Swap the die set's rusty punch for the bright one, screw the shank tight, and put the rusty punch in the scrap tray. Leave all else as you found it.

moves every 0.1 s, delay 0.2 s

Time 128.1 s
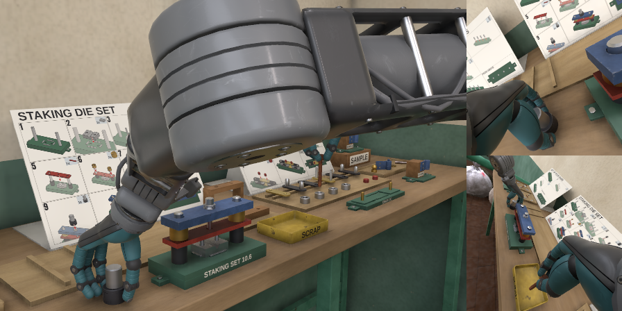C510 R543544498500600500400500496005t515537624i521556625m503559625r488552622e654500527 L450585425500600500586500449034t515479624i521430625m504430625r487430622e497503331

Lt500492499i500503499m500500499r500503500
Lt500491499i500505499m500501499r500502499
Li500505499r500502500
Lt501492499i500506499m500502500
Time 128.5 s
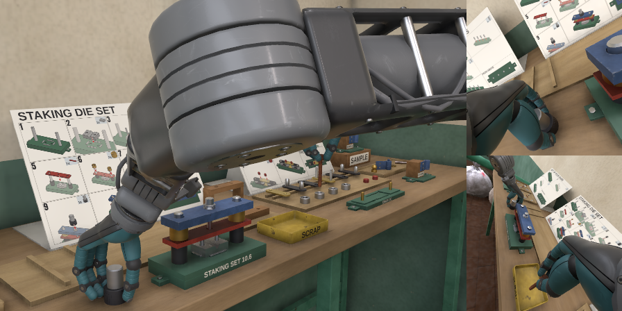C510 R543544498500600500400500496005t515537624i521556625m503559625r488552622e654500527 L451585425500600500586500449031t515479624i521431625m504433625r487436622e497503331

Lt501491499i500507499m500503500r500501500
Lt501489498
L500499500i499508498m501503499
L500491501t502486497i499510498m501505499r500502500
L501480501
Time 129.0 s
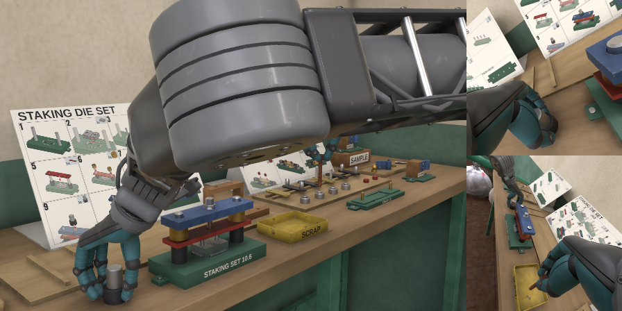C510 R543544498500600500400500496005t515537624i521556625m503559625r488552622e654500527 L451585425500600500586500449029t515477624i522432626m504434625r487438622e497503331

L501464502t502485497
L502452502t502483496i499511497m500506498
L502445503t501482496i499512497
L504444505500497500500
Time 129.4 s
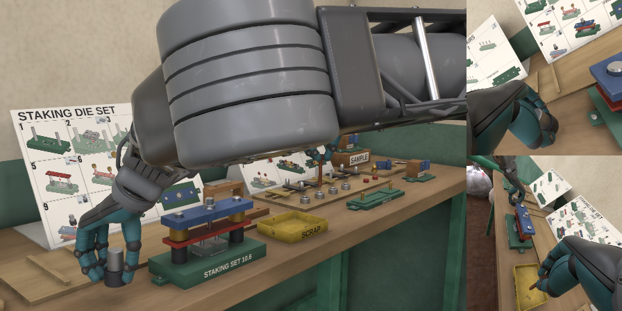C510 R543544498500600500400500496005t515537624i521556625m503559625r488552622e654500527 L451575425500600500586500449028t515477624i521432626m504434626r488440622e498503329

L510449511500489500500
L517456518500479500500
L523472524500470500500
L525487527500465500500e476488549
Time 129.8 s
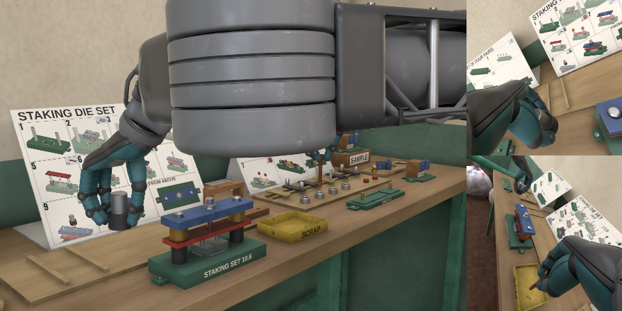C510 R543544498500600500400500496005t515537624i521556625m503559625r488552622e654500527 L454554428500600500591500458028t515477624i521432626m504435626r488440622e498501328

L526498528499463500500e476486557
L526501528499462500500e479485562
L526502527499462500500
L526501527500462500500
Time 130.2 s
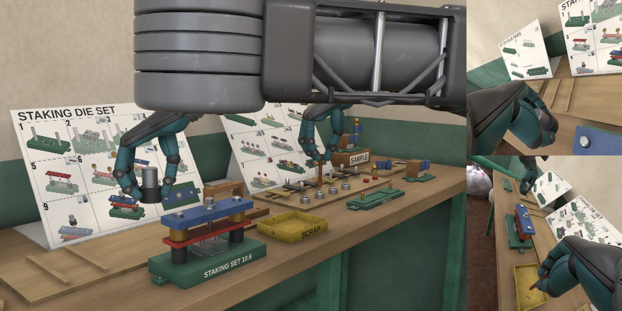C510 R543544498500600500400500496005t515537624i521556625m503559625r488552622e654500527 L464549438500600500600500505028t515477624i521432626m504435626r488440622e490497345

L526503528500463500500e495492564
L526503527500463500500e501484563
L524502526500465500500e506479557
L522502524500467500500e510478552
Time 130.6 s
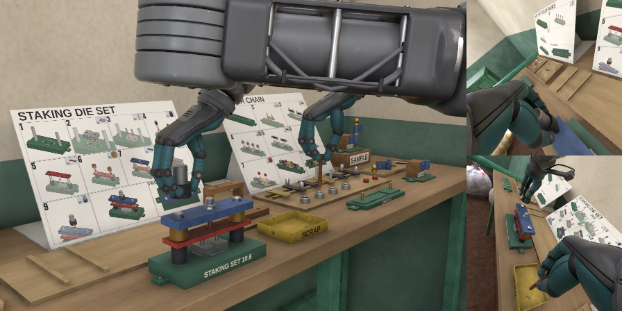C510 R543544498500600500400500496005t515537624i521556625m503559625r488552622e654500527 L475550449500600500583500555028t515477624i521432626m504435626r488440622e486493371

L519503519500474500500e510484540
L515503515500482500500e509488529
L508503508500490500500e505495515
Le502498505
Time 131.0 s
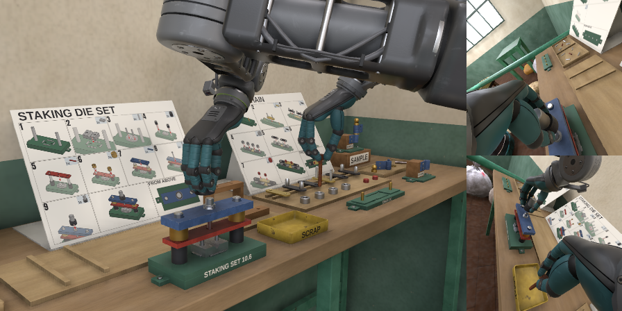C510 R543544498500600500400500496005t515537624i521556625m503559625r488552622e654500527 L484551458500600500554500584028t515477624i521432626m504435626r488440622e489485392

hold
hold
hold
hold
hold
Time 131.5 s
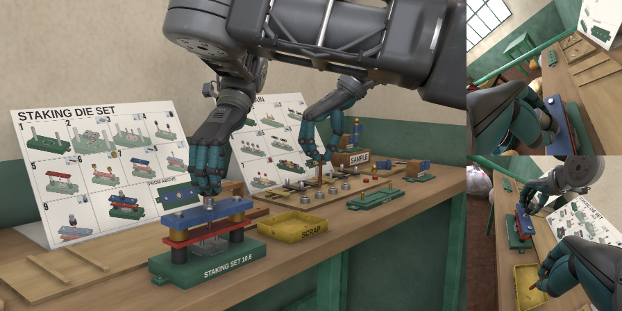C510 R543544498500600500400500496005t515537624i521556625m503559625r488552622e654500527 L486552460500600500549500587028t515477624i521432626m504435626r488440622e491484396

L499499500
hold
Rt499512496i500495498 L499499499
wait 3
L500505500e501497501
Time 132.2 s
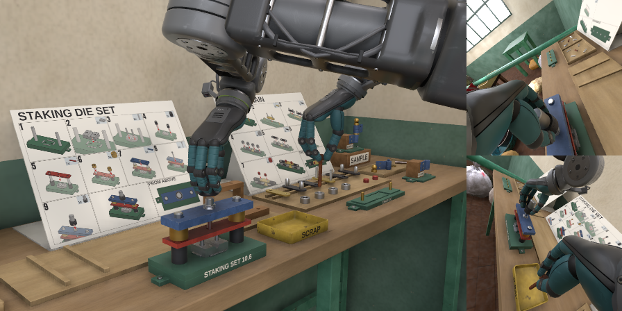C510 R543544498500600500400500496005t515537624i521556625m503559625r488552622e654500527 L485552459500600500549500587028t515477624i521432626m504435626r488440622e491484396

L500511499e501498502
L500513499e501499503
L500511500e501499503
L500508500e501499503
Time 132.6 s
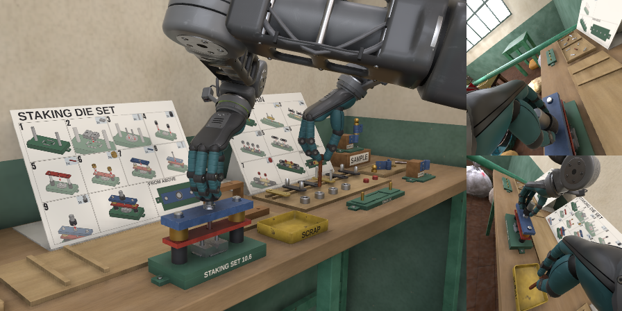C510 R543544498500600500400500496005t515537624i521556625m503559625r488552622e654500527 L485555459499600500549500587028t515477624i521432626m504435626r488440622e491483396

L500506500500503500500e500500500
L499504500500521500500e498497491
L499504500500541499500e496493479
L500504500500555499500e493497467
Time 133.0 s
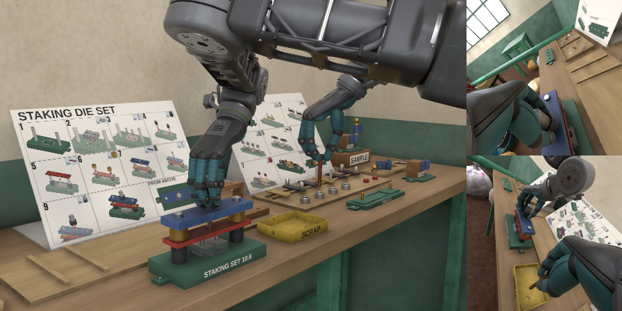C510 R543544498500600500400500496005t515537624i521556625m503559625r488552622e654500527 L485557459499600500552501585028t515477624i521433626m504435625r488440622e491483397

L500504500500561500500e492501457
L500504500500564500500e493503448
L501504500500565500500t503482496
L501503500500564500500
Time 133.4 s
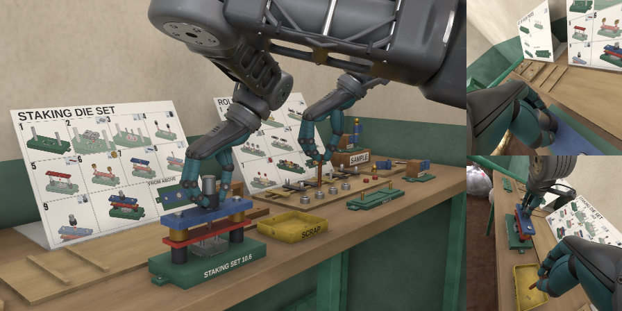C510 R543544498500600500400500496005t515537624i521556625m503559625r488552622e654500527 L485557460500600500597500525028t515477624i521433626m504435625r488440622e489481385

L502503500500562500500
L502503500500556500500
L502503499500551500500
L502503499501546500500
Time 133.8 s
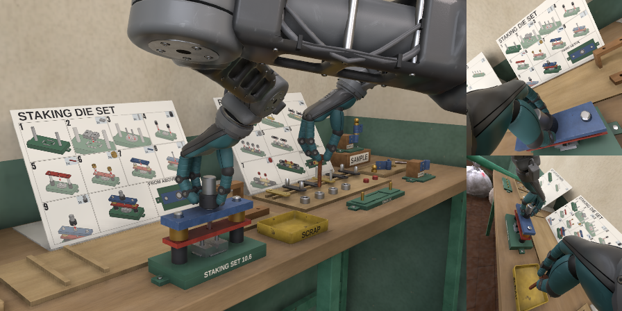C510 R543544498500600500400500496005t515537624i521556625m503559625r488552622e654500527 L485557460500600499582500442028t516477625i521433626m504435625r488440622e487486361

L501503499501542500500e505507482
L501503499500539500500
L501503499500537500500
L501503499500537499500t500482496e499508500
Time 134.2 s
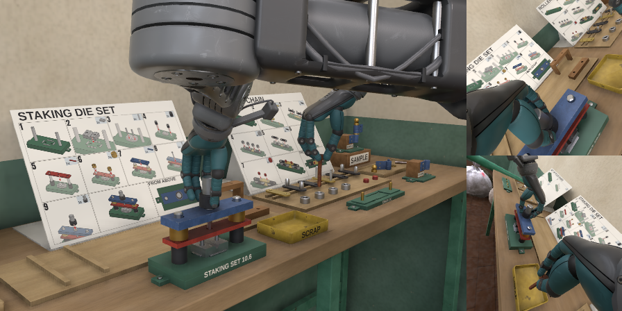C510 R543544498500600500400500496005t515537624i521556625m503559625r488552622e654500527 L485557460499600500532500405028t516477625i521433626m504435625r488440622e489491349

L501503499500538499500
L501503499500538500500
L501503499500540500500
L501503498499544500500
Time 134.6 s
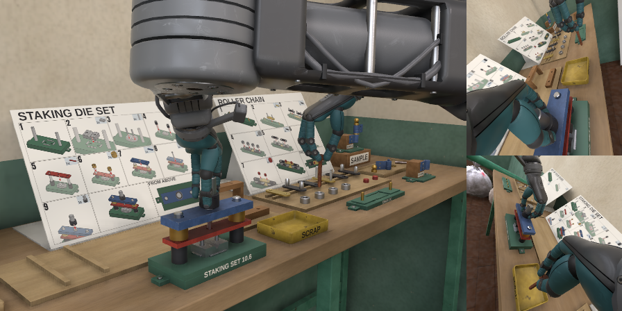C510 R543544498500600500400500496005t515537624i521556625m503559625r488552622e654500527 L486558460500600500481500402028t516477625i521433626m504435625r488440622e489493349

L501503498499549500500
L500503498499555500500e493501544
L500503498500560500500
L500503498500564500500t500484495m501507497e498499559
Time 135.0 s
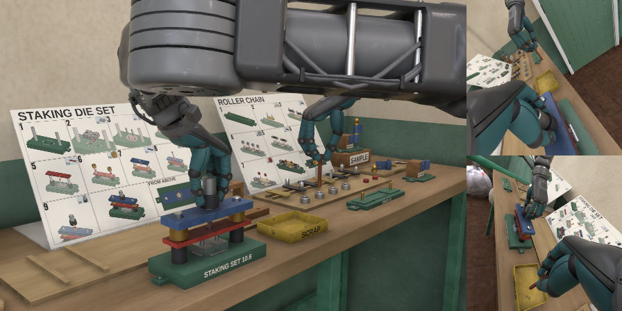C510 R543544498500600500400500496005t515537624i521556625m503559625r488552622e654500527 L486558460499600500427499432028t516476625i521433626m504435625r488440622e487494359

L500504498499565500500
L499503498499565501500e505499559
L499503498499564501500
L498503498499561501500e509495541
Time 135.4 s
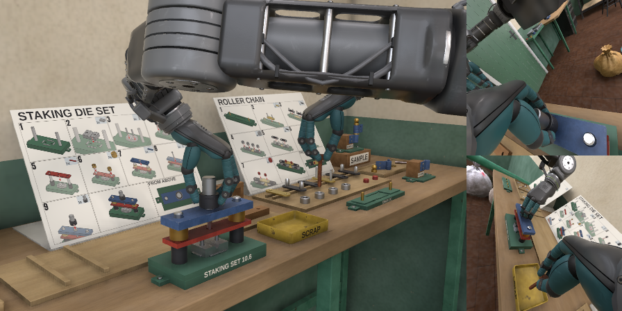C510 R543544498500600500400500496005t515537624i521556625m503559625r488552622e654500527 L486558459500600501401500513028t516476624i521433626m504435625r488440622e486494381

L498504499499557501500t500485497i500511497m500506498
L498503499499540501500t500493499i500505499m500502499
L498503499499519501500t501500500i500499500m500499500
Lt501502500i499497500m500497500r500497500
